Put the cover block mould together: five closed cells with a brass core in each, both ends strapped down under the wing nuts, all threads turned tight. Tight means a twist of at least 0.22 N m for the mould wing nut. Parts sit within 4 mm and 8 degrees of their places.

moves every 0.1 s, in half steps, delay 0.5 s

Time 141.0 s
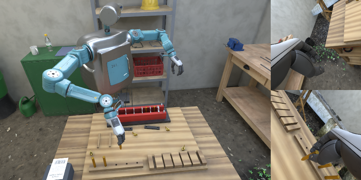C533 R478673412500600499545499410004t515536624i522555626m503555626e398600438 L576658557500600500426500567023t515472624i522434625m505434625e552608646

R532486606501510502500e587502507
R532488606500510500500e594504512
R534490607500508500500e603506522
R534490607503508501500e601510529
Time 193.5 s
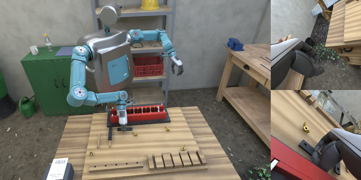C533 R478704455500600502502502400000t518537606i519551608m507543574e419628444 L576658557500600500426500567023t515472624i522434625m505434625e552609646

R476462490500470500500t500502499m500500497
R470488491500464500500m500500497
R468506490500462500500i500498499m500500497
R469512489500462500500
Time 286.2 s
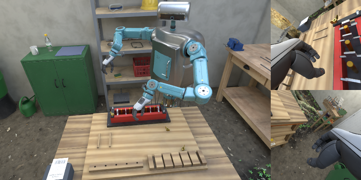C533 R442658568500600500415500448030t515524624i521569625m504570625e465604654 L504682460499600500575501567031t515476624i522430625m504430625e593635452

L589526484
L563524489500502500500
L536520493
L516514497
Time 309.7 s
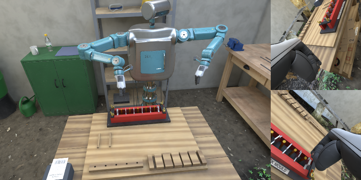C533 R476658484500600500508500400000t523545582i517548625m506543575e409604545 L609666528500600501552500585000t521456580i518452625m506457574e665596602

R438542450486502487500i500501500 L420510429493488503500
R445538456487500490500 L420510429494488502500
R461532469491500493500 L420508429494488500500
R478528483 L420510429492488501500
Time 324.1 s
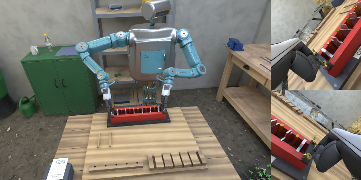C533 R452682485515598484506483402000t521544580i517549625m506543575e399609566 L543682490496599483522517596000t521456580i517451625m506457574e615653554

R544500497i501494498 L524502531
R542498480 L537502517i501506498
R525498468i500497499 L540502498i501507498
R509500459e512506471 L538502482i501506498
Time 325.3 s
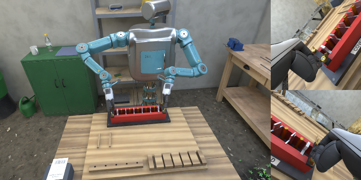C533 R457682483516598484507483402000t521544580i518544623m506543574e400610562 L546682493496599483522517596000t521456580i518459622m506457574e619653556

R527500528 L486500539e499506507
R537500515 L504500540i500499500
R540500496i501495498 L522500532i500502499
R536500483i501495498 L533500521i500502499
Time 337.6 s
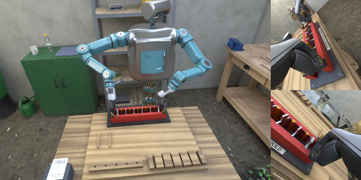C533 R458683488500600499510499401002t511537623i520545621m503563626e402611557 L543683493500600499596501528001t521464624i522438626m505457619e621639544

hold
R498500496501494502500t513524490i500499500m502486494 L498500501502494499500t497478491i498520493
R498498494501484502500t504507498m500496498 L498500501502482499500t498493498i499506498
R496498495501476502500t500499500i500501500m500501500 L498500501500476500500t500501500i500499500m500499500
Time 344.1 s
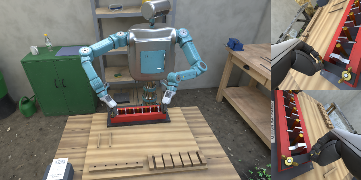C533 R459683470500600500570500429002t511536623i521544621m505562626e409609545 L545683476500600500550500587002t521464623i524438626m505457620e614641542

R499498492498544501500t512531485i499497498
R499498492501544502500 Lt492468486i497528488m500502500
R497498493501540502500
R497498493498528501500t515531485i499499499
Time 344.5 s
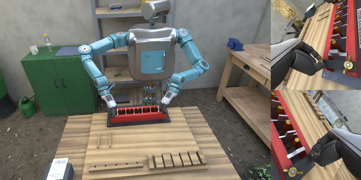C533 R460683470500600501547500412002t510536623i521544621m502562625e409608545 L545683475501600500572500570002t523465623i523438626m505457620e615638540

Rm502484492 Lt491467484i497529487m500502499
Rt517532485i500501501
R495498493501504502500m502482491
Rm502480490
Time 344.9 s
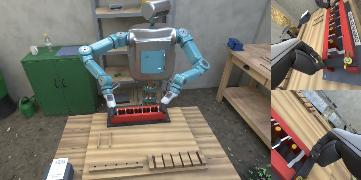C533 R460683469500600500524500403002t509535623i521543621m502562625e409610545 L545682475500600499576501565001t523464624i522438627m505458620e615637540

Lt490468484i498530487m500500501
R499500498500500500500t517532484 L499500498500500500500
hold
hold
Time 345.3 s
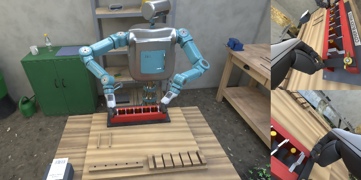C533 R460683469501600500513500401003t508535623i520543621m503563626e410611545 L545682475500600499576501565000t523464624i521438627m505460619e615637540

Lt489467484
R500500500500500500500t518532484m501479489 L500500500500500500500
hold
Rt519532484m502482491
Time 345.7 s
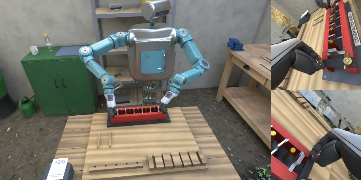C533 R460683469501600500514500401003t509536623i520544622m504563625e410610545 L545682475500600499576501565000t522464624i521438627m505460620e615638540

R499500498 L501500497
Rm503481490 Lt488467484m500501500
Rt517531484m501479488
hold
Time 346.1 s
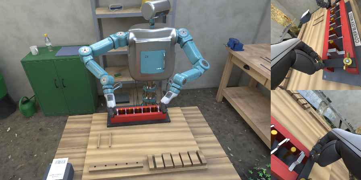C533 R460683469501600499516499401003t509536623i520544622m502563625e409610545 L545682475500600499575501566000t522464624i521438627m505460620e615638540

Rt518531484m503482491
R499500498t513524490i500499499m503487494 Lt492474489i499524491
R498498496501498502500t505508498m501495499 L499502498502494499500t495491497i500508498
R500498494501486502500t499499500i500500499m498500500 L498502501502484499500t500501500i500499500m500499500
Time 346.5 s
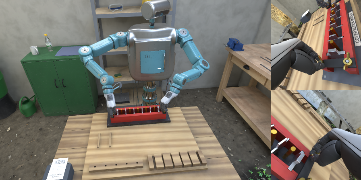C533 R460683469501600499516499401003t511536623i521545622m502563625e409610545 L545682475500600499575501566000t522464624i521438627m505461620e616638540

R498498494501478502500t499499500i500501500m499501500 L498502501502476499500t500501500i500499500m500498500
R497498497499474503500t500499500i500502501m499502500 L498502501502474499500t500501500i500498500m501497501
R497498499501476502500t500499499i500503501m499503500 L500502500500476500500t500502500i500498500m501497501
R497500499500480500500t501496499i500509501m499506500 L500500500500480500500t498504500i500496499m502488503
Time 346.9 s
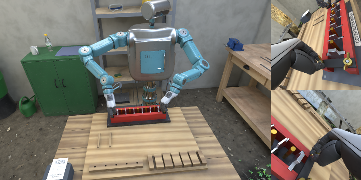C533 R460683469501600500516500401003t512537623i521546622m503563625e409610545 L545682475500600499575501567000t522464625i521438627m505461620e616638540

R497500499500484500500t503489500i501522502m501510500 L500500500500484500500t495510499i500493498m503477504
R498500501500488500500t504489501i500524502m502507500 L498500501500488500500t495510499i500493498m500473504
R498500501500492500500t503494501m502503500 L499500503500492500500t496506500i500497499m498477503
R498496501500496500500i500505501m502498500 L501496502m498489502
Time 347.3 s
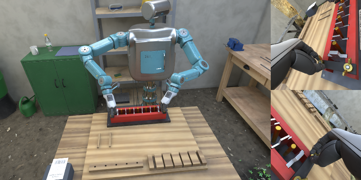C533 R460683469500600500532500405008t511533624i521547622m502564625e409609545 L544682475500600500562500578004t522467625i521436627m505459620e615639541

R498478501500496500500 L503480501t498500500m498497501
R496460500500494500500 L507458501
R478446500501486502500i500499500m500499500 L524438505500506500500m499501500
R463440500501476502500 L541426511500512500500
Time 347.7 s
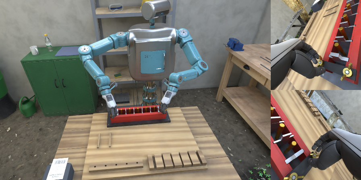C533 R460682469500600500542500409033t514523624i521569624m503573625e409609545 L544682475500600500553500585029t517476624i521429625m507436624e614640541

R454442498500468500500 L554428514500516500500
R451450497500464500500 L556436514502516499500
R451456497500464500500 L544452512502514499500
R456460499502466499500 L529468507500510500500
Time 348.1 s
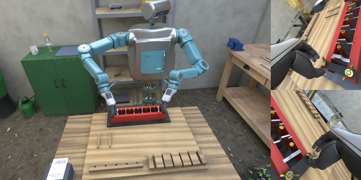C533 R458677469500600500546500411033t515523624i521571625m504571625e408607546 L545676476500600500553500585032t515477624i521429625m505429626e615639541

R467470499502474499500 L514486503
R478480499500484500500 L504494500
R489490500500492500500
hold
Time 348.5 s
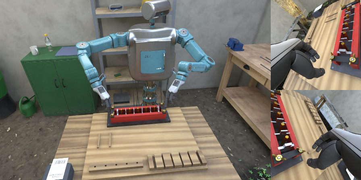C533 R447664469499600500567500426033t515523624i521571625m504571625e405603551 L557661479500600500563500578032t515477624i521429625m504430625e626631542

R500500500
hold
hold
hold
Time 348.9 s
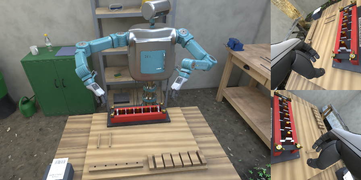C533 R442659468500600500576500436033t515523624i521571625m504571625e405603550 L559659479500600500564500577032t515477624i521429625m504430625e628630543

hold
hold
hold
hold
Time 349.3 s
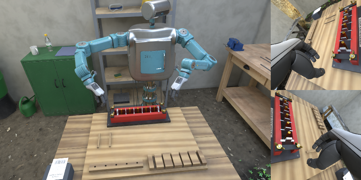C533 R442659469500600500577500436033t515523624i521571625m504571625e405603550 L559659479500600500564500577032t515477624i521429625m504430625e628630542

hold
hold
hold
hold
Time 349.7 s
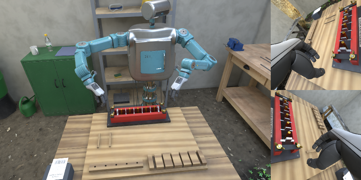C533 R442659469500600500577500436033t515523624i521571625m504571625e405603550 L559659479500600500564500577032t515477624i521429625m504430625e628630542

done
